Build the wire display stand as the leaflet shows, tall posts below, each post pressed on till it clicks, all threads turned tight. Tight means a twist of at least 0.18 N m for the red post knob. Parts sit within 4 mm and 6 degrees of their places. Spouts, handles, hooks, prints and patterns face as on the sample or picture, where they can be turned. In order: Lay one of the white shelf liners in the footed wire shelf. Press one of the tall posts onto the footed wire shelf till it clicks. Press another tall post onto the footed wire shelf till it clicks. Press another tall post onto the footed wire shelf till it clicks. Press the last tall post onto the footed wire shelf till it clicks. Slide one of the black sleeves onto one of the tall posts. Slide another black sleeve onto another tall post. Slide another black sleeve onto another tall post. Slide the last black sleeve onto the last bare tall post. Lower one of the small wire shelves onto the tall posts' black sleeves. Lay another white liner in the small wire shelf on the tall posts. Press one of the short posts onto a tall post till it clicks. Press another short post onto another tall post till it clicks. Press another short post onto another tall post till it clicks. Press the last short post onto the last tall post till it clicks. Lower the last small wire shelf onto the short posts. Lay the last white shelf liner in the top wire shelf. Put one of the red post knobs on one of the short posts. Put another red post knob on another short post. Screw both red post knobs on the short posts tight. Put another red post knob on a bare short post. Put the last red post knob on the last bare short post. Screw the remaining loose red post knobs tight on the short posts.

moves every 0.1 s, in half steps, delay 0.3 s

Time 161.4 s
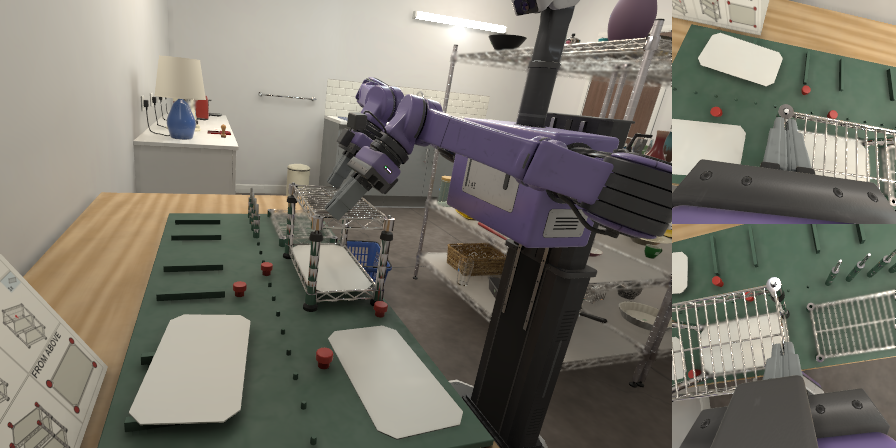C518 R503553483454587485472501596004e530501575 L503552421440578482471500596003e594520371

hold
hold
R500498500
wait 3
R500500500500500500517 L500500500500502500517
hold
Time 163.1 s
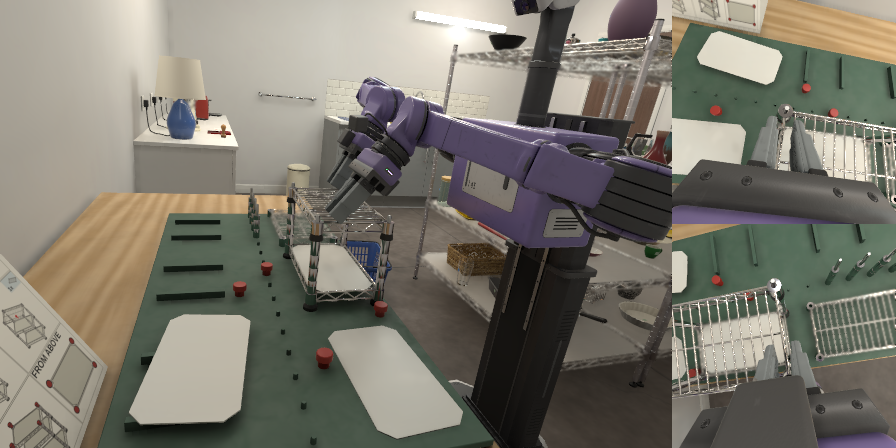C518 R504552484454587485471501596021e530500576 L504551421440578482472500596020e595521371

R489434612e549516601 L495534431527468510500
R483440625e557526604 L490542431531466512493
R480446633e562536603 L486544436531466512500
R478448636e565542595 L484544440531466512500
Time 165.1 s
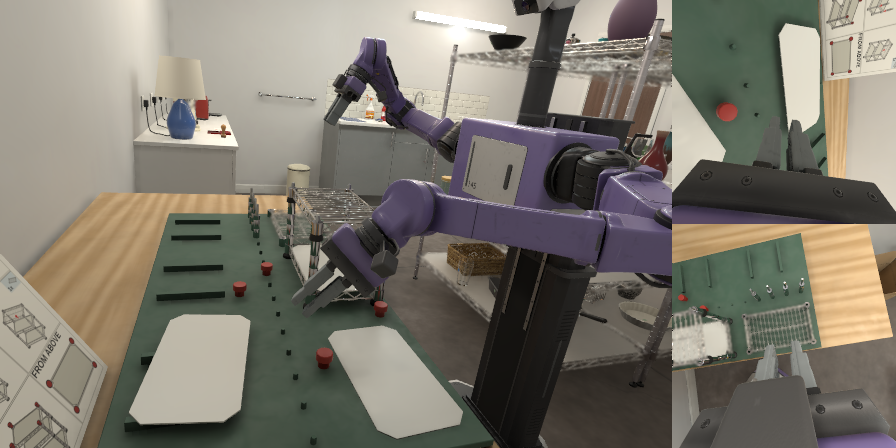C518 R497522542454587485471501596021e558513615 L494577381432572489427433514013e612534365

L479518492
L491508496504496501500
L498502499
hold
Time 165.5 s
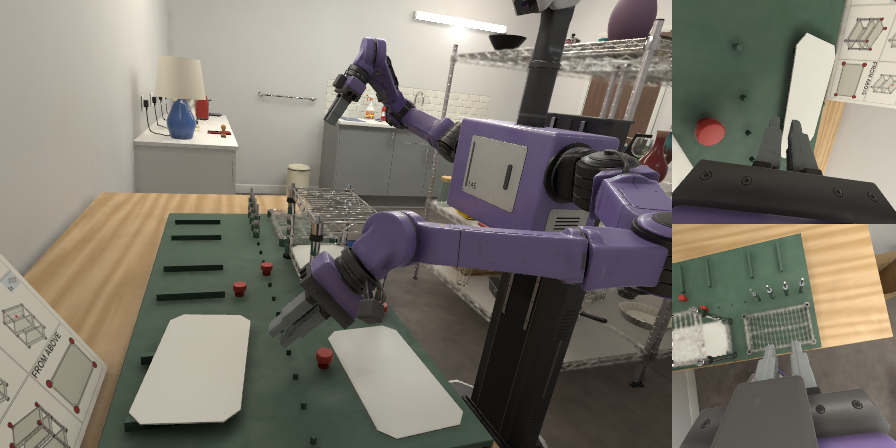C518 R497522542454587485472501596021e558513615 L487585375430571490429430493013e607537366

hold
hold
hold
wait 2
R498500499 L491508499
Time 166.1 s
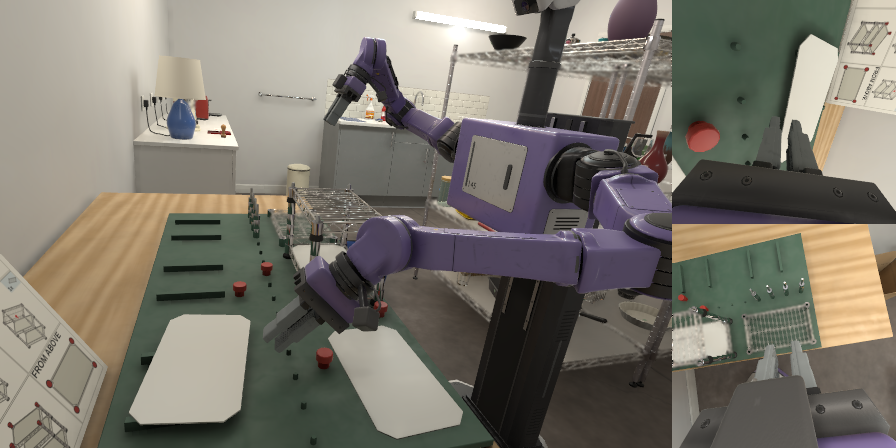C518 R497522542454587485472501596021e558513615 L485586375430571490430429491013e606537367

L480518498
L470530498
L463536496502500501500
R500500500 L466532496e468522517
L471522496
L475514497
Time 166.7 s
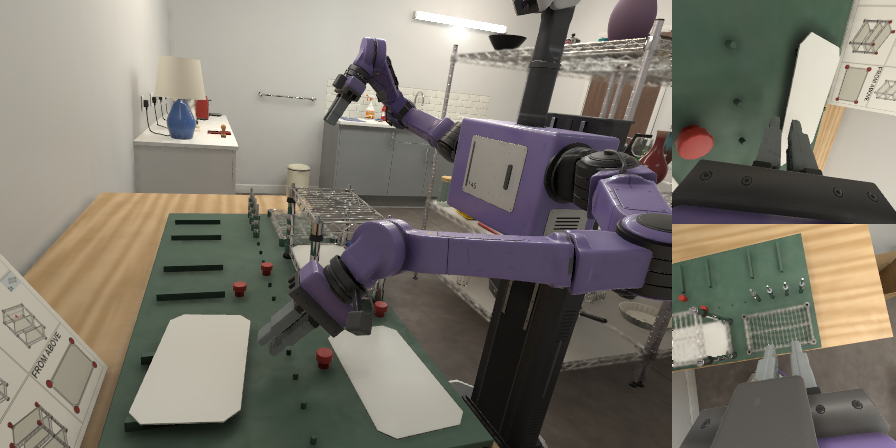C518 R497522541454587485472501596021e558513615 L483588375430571490430429490013e603538368

L476510496
L478508497
L480508498
hold
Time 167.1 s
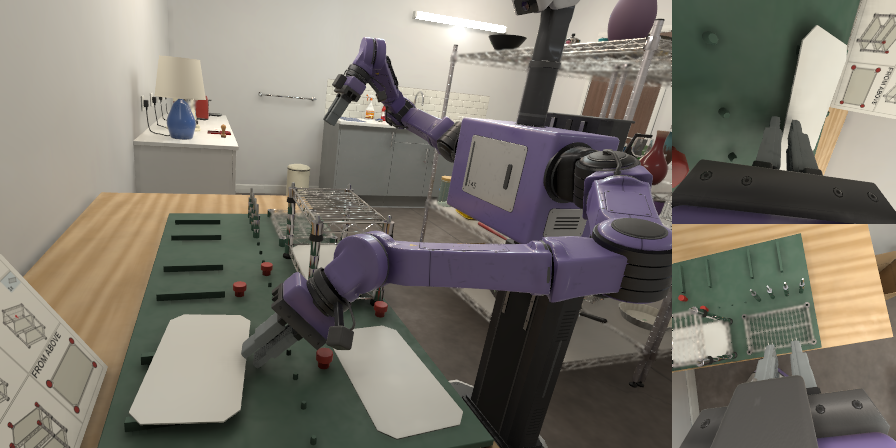C518 R497522541454587485471501596021e558513615 L478593374430571490430429490013e599541370

hold
L498500499
hold
L500500500500500500487
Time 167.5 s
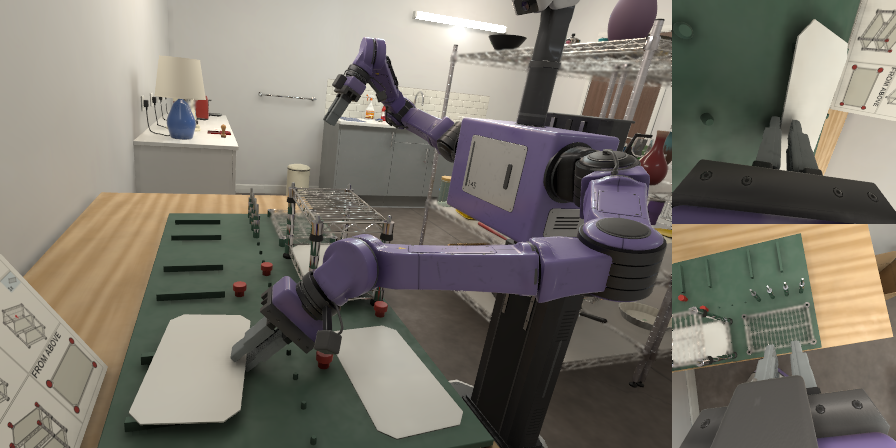C518 R497522541454587485472501596021e558513615 L474594373430571491430429490013e595542372

hold
L500500500
hold
L500508500500500497500
hold
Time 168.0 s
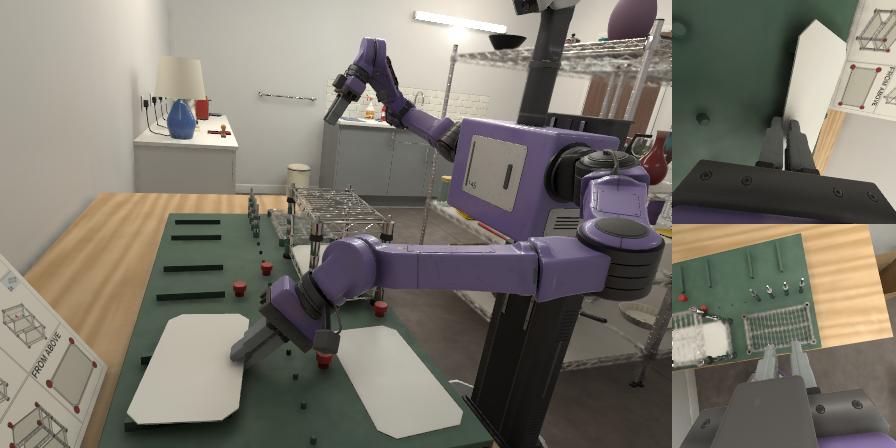C518 R497522542454587485472501596021e558513615 L474594373429570490431429490009e595542372

hold
hold
L503498500
L503484500
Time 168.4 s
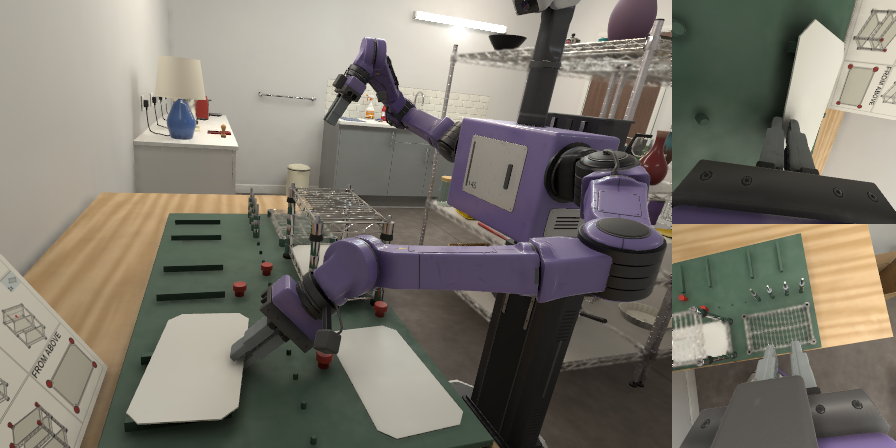C518 R497522541454587485472501596021e558513615 L474593373428569490432428490009e596542372

L503462500
L501442498
L503426500
L501418498e501474496
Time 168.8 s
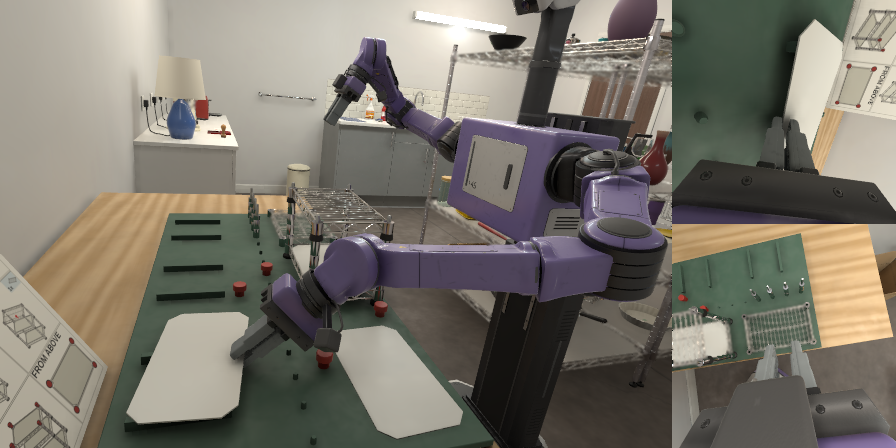C518 R497522542454587485472501596021e558513615 L474592373428569490432428490008e596541372

L503418500e501474496
L502420504e500474497
L509420519e500476497
L516422536501498496500
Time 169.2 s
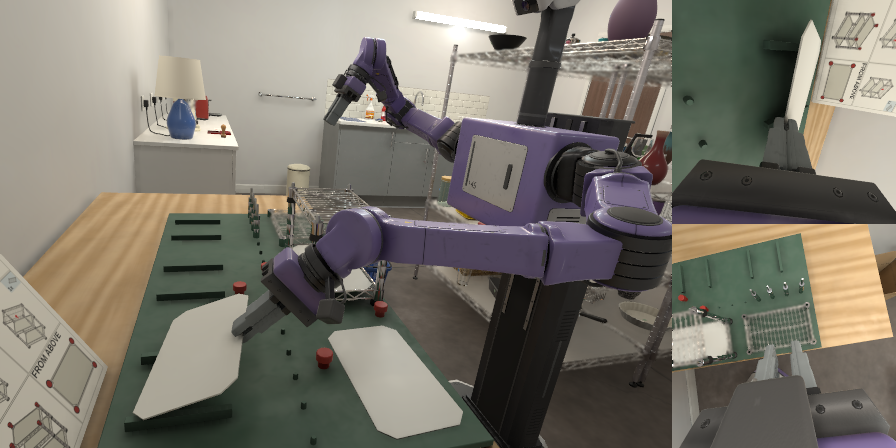C518 R497522542454587485472501596021e558513615 L474581373429569490431428490004e597537371

L527418558501496498500
L535420576500494500500
R502500501 L541424588
L542428596500496500500
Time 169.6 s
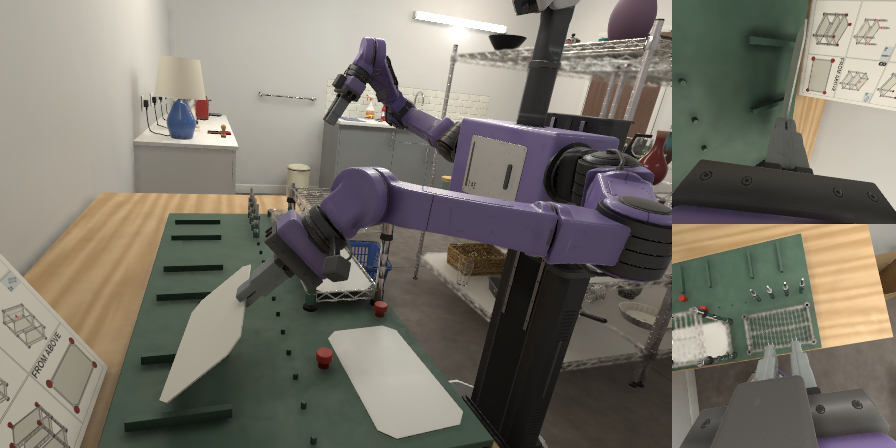C518 R496522541454587485472501596021e558513615 L475568376430570490430429490001e597533370

L545434600500494500500
L546436601500494500500e492474504
L547440604500494500500e484478508
L548442605500494500500
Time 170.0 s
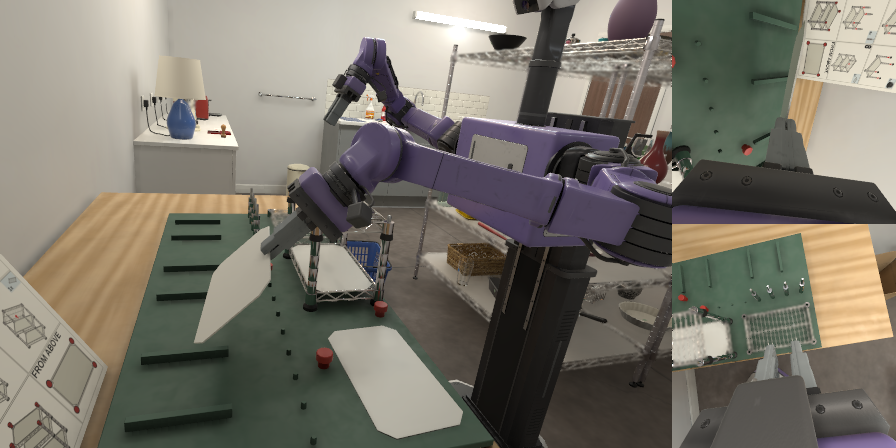C518 R497522541454587485472501596021e558513615 L481556389430570488431429488001e598528369

L547444607500494500500
L549446608500494500500
L549450608500494500500
L549452608e462458530
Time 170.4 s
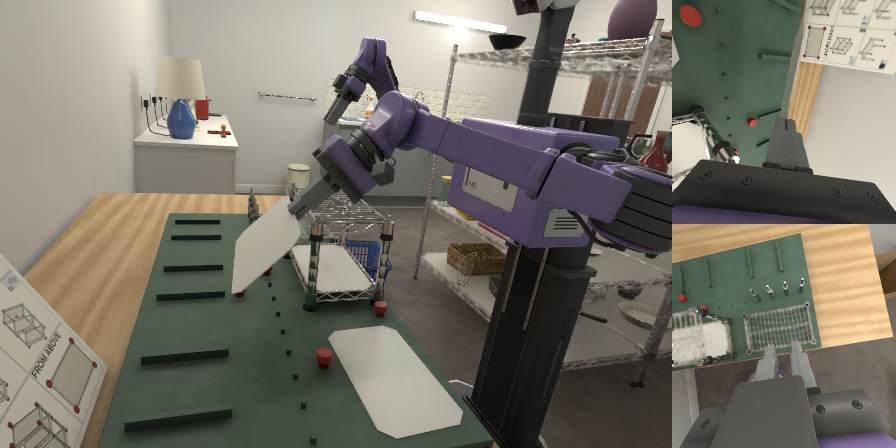C518 R497522541454587485472501596021e558513615 L488545405430570486431429486001e597524370

L549454608500494500500e457456536
L550456609
L550460609500494500500
L550464609
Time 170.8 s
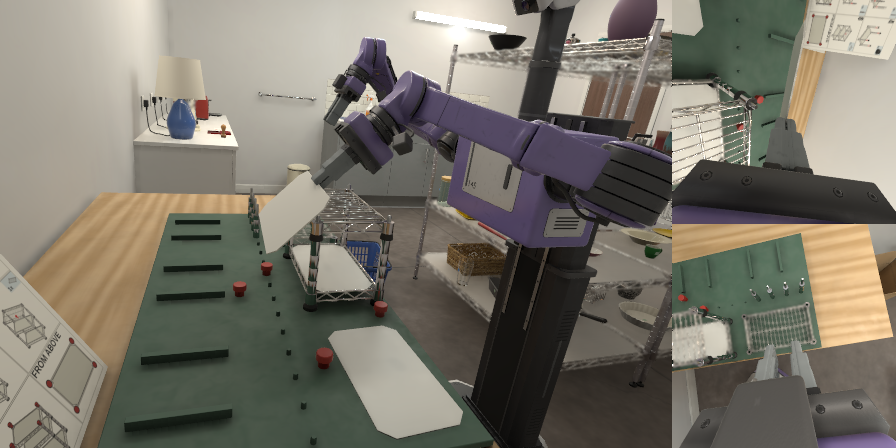C518 R497522541454587485472501596021e558513615 L496537423431570483432429483001e592517374

L546472601500496500500e464440555
L542482590e469450551
L530496565501498498500e475470539
L520508541
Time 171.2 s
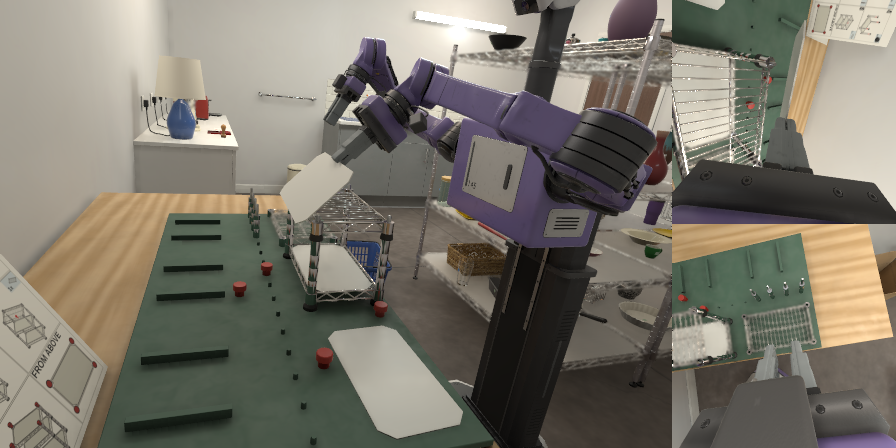C518 R497522541454587485472501596021e558513615 L504530441431570481432429481001e585508381

L511510520
L504506508500500500500
hold
hold
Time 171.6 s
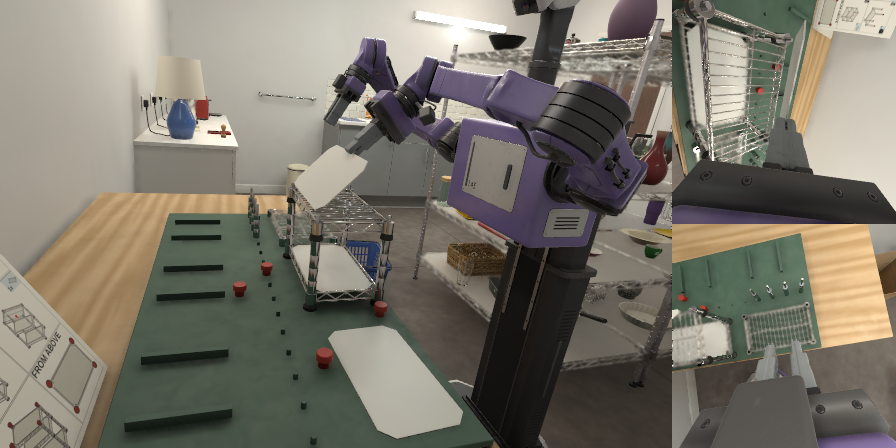C518 R497522542454587485472501596021e558513615 L510529453432571480432429480001e580501388

hold
L500508500
L500516500
L500522500
L500522500
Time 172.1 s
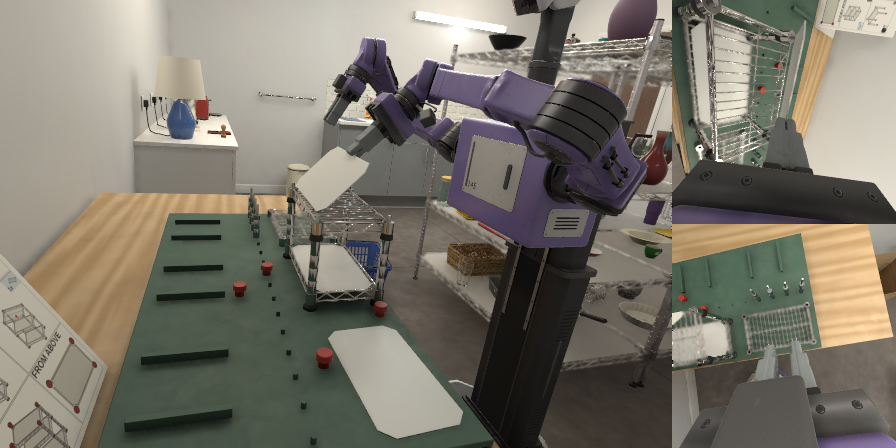C518 R497522541454587485472501596021e558513615 L510529454432571480432429480001e580501388

hold
L501510498500500500519
hold
L498504499
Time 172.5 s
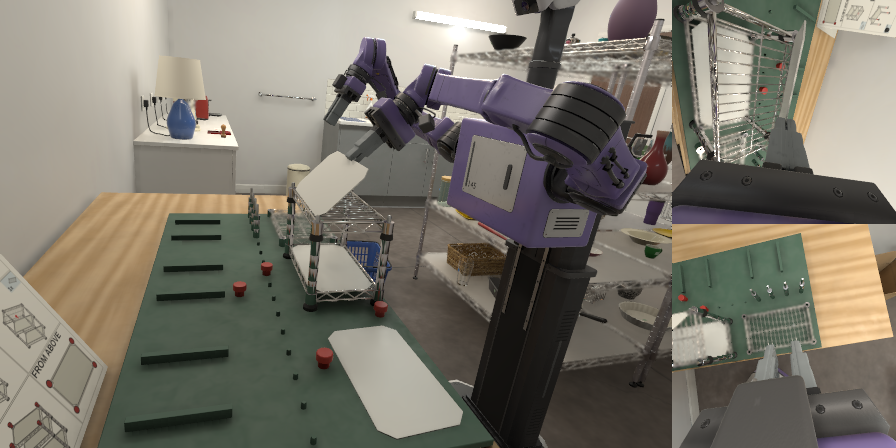C518 R497522541454587485472501596021e558513615 L510532454432571480432429480001e580502388

hold
L502500501
L508510503500500497500
L515524503501500491500
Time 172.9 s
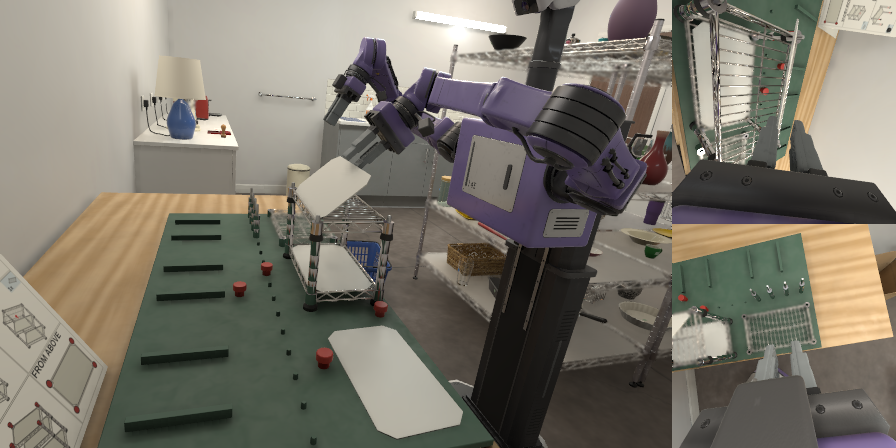C518 R497522541454587485472501596021e558513615 L510534454432571480432429480020e580503388

L523540506504500483500e496512499
L529552508507500476500e494518498
L529562508508500471500e491522499
L527566507509500470500e491522499
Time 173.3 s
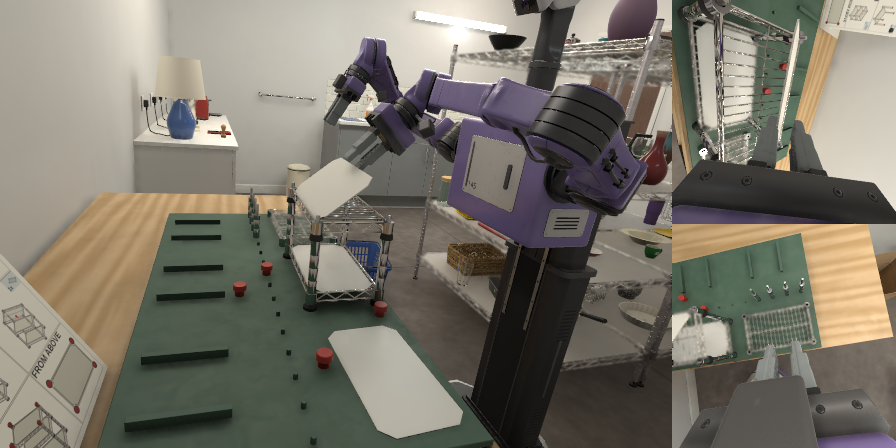C518 R497522541454587485472501596021e558513615 L511535455433572480431430480020e579503388

L521562505510500465500e490522500
L517554504511500464500
L514538505512500459500
L510520502512500459500
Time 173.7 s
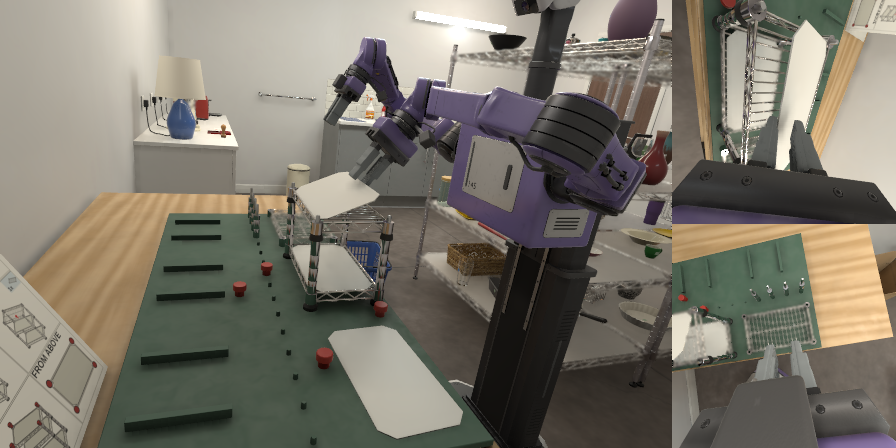C518 R497522541454587485472501596021e558513615 L516544456444581483422442477020e578506387

L510496502511500464500
L510472502509500470500
L508444503506500477500e498472516
L506426502504500483500e502462518
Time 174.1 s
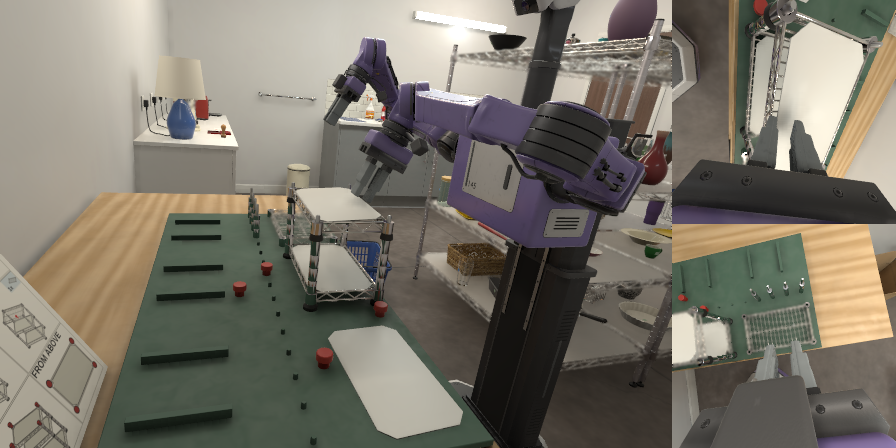C518 R497522541454587485472501596021e558513615 L518552456463592489411462474020e577508388

L505428503e504464515
L503442502502500494500e505470511
L502464501
hold
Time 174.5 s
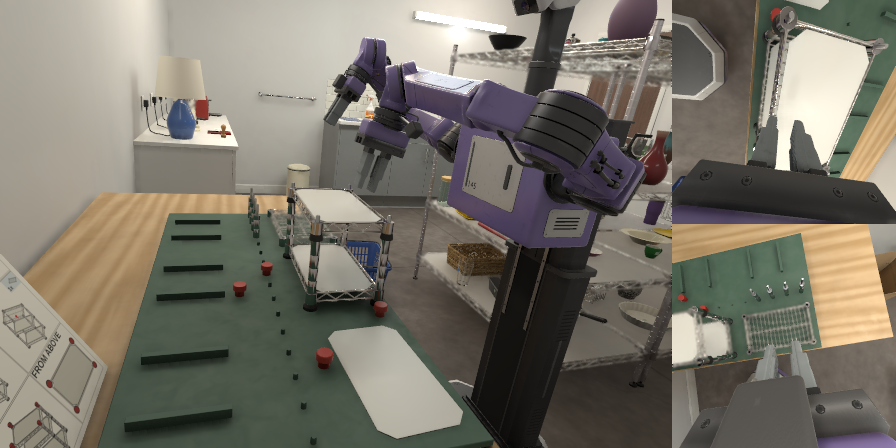C518 R497522541454587485472501596021e558513615 L519545457477597493407476473020e576504391

hold
hold
hold
R492506494500500500520 L505494486
